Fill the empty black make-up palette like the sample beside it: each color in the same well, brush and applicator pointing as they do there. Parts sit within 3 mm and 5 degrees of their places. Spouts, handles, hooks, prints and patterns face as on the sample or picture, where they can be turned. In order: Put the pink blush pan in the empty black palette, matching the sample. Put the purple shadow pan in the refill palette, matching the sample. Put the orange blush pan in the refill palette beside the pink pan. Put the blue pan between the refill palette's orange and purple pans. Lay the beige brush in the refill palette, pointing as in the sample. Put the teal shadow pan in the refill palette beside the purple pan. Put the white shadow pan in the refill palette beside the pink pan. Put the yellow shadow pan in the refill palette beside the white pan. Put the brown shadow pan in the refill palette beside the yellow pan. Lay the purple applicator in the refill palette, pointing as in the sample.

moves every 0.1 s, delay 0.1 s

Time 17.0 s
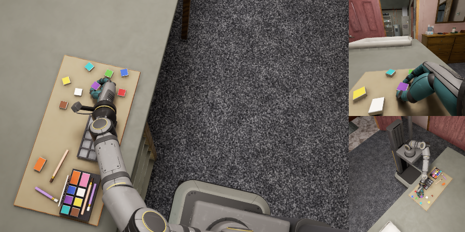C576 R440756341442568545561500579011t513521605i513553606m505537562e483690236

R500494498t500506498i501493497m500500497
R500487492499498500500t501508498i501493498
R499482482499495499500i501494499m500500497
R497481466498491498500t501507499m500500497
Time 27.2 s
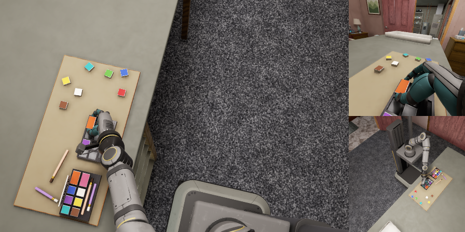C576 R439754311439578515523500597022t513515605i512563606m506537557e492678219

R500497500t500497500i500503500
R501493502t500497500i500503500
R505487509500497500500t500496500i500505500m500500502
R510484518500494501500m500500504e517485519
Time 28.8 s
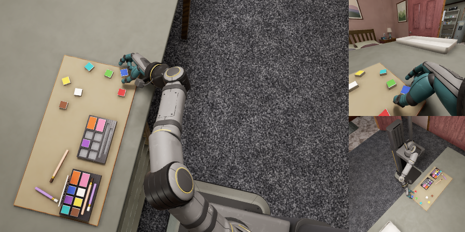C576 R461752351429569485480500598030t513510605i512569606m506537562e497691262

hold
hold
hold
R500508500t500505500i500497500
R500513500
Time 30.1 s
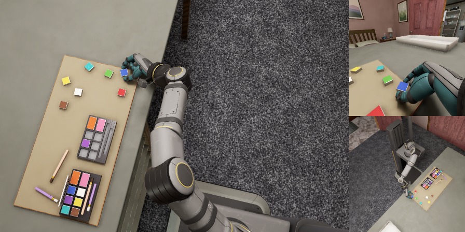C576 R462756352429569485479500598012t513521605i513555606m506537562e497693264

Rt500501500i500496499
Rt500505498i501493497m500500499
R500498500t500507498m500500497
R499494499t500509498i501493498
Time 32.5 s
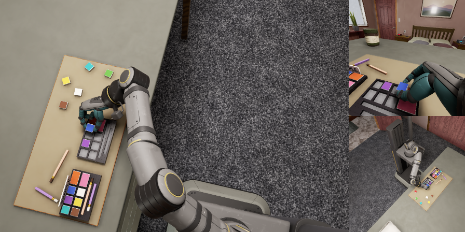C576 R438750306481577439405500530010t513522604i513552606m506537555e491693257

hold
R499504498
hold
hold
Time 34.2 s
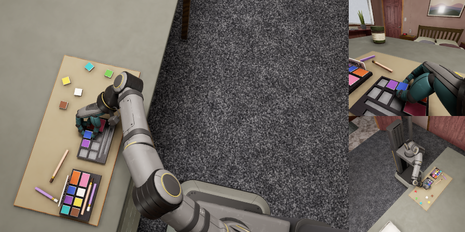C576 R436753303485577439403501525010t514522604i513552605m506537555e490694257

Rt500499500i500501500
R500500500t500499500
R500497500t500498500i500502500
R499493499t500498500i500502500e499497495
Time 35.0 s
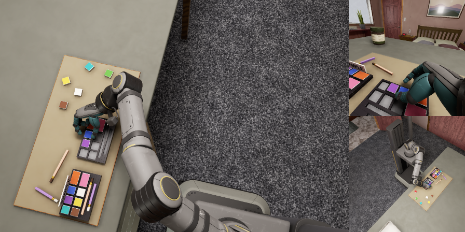C576 R435750302484578440404500527019t513516605i513559606m506537556e490692255

R467499462498514501500
R464505458498516501500m499500504
R467511461498515501500t499501500e497487464
R472515467498512501500
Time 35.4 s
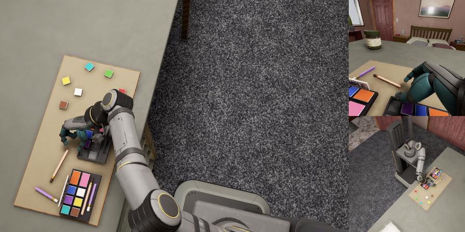C576 R424749290473577441409500541019t513517605i513561606m505537561e489685241

R481514478499508500500m500500501
R489511488499505500500
R495507495
hold
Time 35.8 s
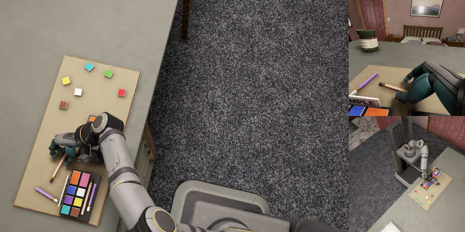C576 R418752284468576443413500549018t513518605i513561606m505537562e488684237

hold
hold
hold
R501508500t500505500i500493500
R501513500
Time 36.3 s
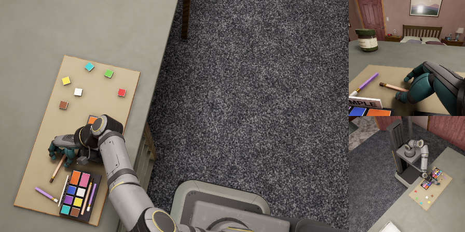C576 R417753283467575443413500550018t513518605i513561606m505537562e488684237

R501514500500501500500t500505500i500493500
Rt500505500i500493500
Rt500504500i500493500
Rt500504500i501493500
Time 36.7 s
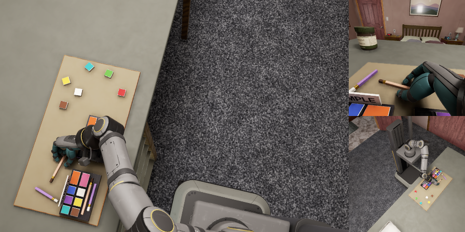C576 R418756283467575443414500551008t513524605i513553606m505537562e487685237

Rt500505500i501492499
Rt499505500i501492499
Rt499506500
Rt499502499i500498499
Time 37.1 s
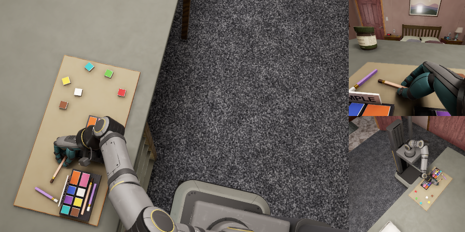C576 R418756283467575443414500551001t514527605i514545606m505537562e487685237

Rt499506498i501495498m500500499
R499502500i501494498m500500497
R500498500i501496498
R500494500t499507498m500500497
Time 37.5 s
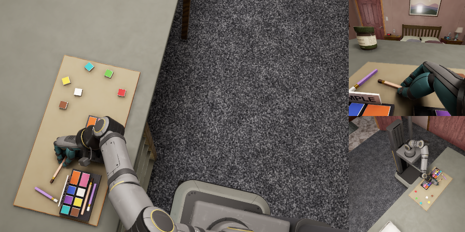C576 R418756283467575443414500551000t514527605i514543605m505537561e487685237

R501489501500503500500t499506498i500498499m500500497
R503486501500507500500t500506498i500499499
R505487502501513500500
R508491502501519500500
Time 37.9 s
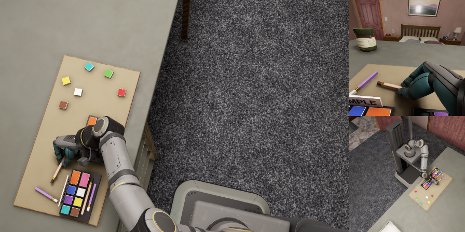C576 R418753283465575444415500553000t513527605i514542605m505537558e488683236

R510495502501523500500
R511497502500525500500e517480476
R511498502500526499500
R511498502500527499500
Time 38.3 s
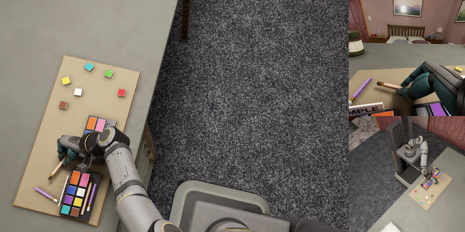C576 R420751284454576454429499570000t513527605i514542605m505537557e493677230

R510498502500527499500
R511498502501527499500
R511499502500527499500t502506499
R511499501500527499500
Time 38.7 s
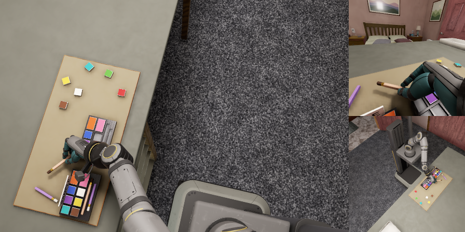C576 R423749285443576469452500588000t513527605i514542605m505537557e498672223

R510500501500527499500
R510500501500527499500
R509501501500527499500
R509500501500527499500
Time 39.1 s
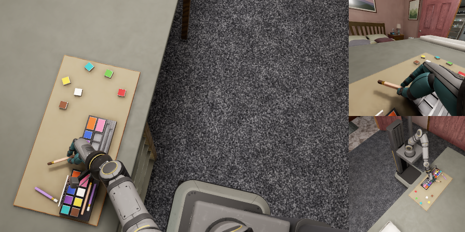C576 R426749286437577487480500598000t514527605i514542605m505537557e502670216

R509500501501526499500
R509500501501526499500
R508500501500527499500e500504487
R508500502500527500500e500502494
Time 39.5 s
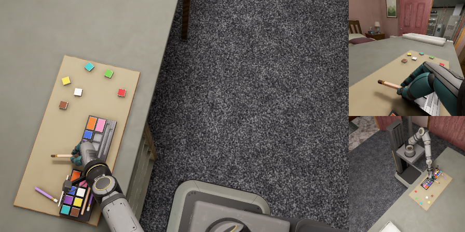C576 R429748287437577505508500600000t514527605i514542605m505537557e501673208

R508500502500527500500e499500500
R508500502500527500500e497500504
R508501502500527499500e495501507
R508501502500527499500e493502510
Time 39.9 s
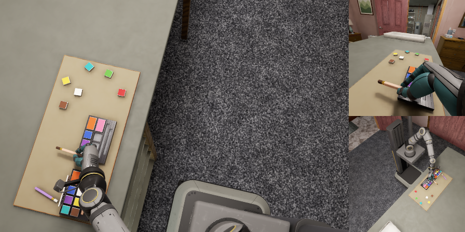C576 R432748288441577523537500593000t514527605i514542605m505537557e501673207

R508501503500527499500e491504511
R508501503500527499500e490505513
R508502503499527499500e488506516
R508502502499526499500e487507516
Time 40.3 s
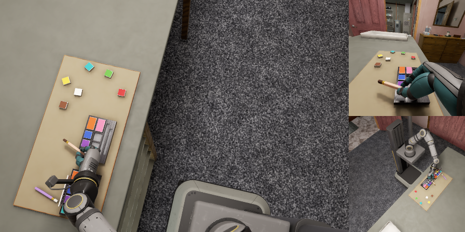C576 R434748289451578539562500578000t514527605i514542605m505537557e498675210

R507501502499526499500e486508517
R507501502499526499500e485510519
R507502503499527499500e485511522
R507502504499527500500e485512525
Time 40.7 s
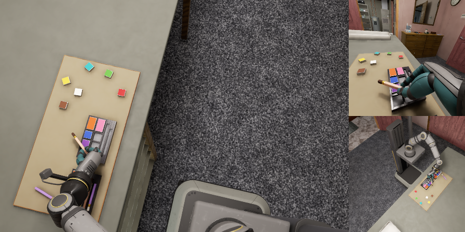C576 R438748290467579552584500554000t514527605i514542605m505537557e492678217

R507502504499527500500e485513526
R507502504500527500500e486515528
R507502504500527499500e487516529
R507503504499527499500e487519530
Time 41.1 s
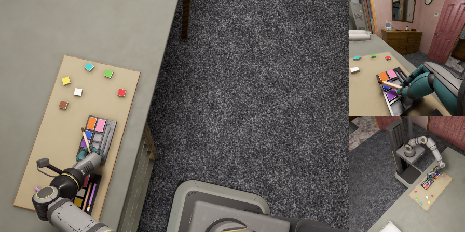C576 R440748291483579559596500527000t514527605i514542605m505537557e487683225

R507503504499527500500e489519531
R507503504499526500500e489522528
R507503504499526500500e489523527
R507503505499526500500e490526527
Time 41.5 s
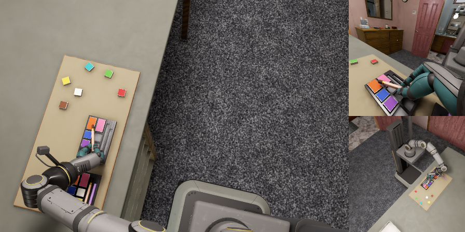C576 R443748292499579561600500502000t514527605i514542605m505537557e484688232

R507504504499524500500e492525525
R506506504499520500500e494523522
R505507503500514500500e496516517
R503507502500508500500e498510512
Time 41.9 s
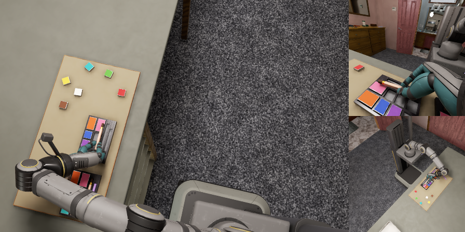C576 R445749294515580558597499476000t514527605i514542605m505537557e481696240

R501505501500504500500
hold
hold
hold
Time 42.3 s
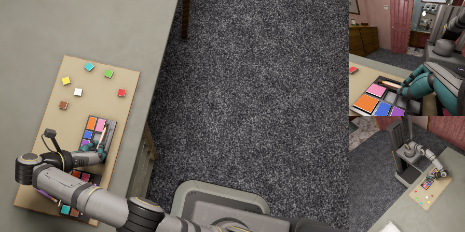C576 R446751294520580557595499468000t514527605i514542605m505537557e481699243

hold
R503502499503497500500
R504503498506495500500
R504504498506495500500
R503506498t500507498
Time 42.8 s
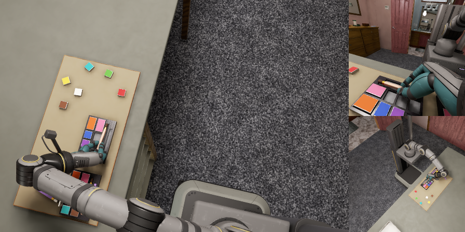C576 R446751294518578559595500470000t514527605i514542605m505537557e481697242

R501507500
R501507500500499499500
R500507501
R500506502
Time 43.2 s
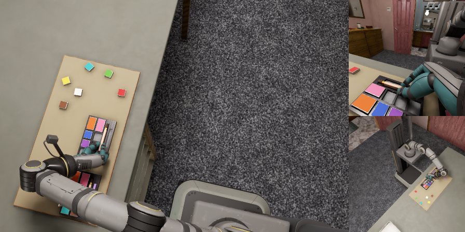C576 R447752293517576562596501473000t514527605i514543605m505537557e482695241

R500504502500500500500
hold
hold
hold
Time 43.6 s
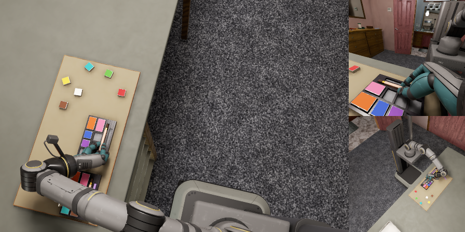C576 R447753294517576562596500473000t514527605i514543605m505537557e481696241

hold
R500501501499500500500t500504499i500499500
Rt500501500i500499500
Rt500499500i500501500
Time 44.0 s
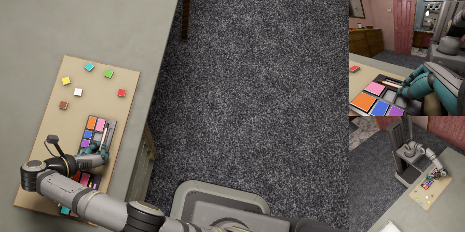C576 R447754294517576562596500473000t514527605i514543605m505537557e481696241

Rt500498500i500501500
Rt500498500i500502501
Rt500498500i499504501
R500495500t500494499i499511500m500500501
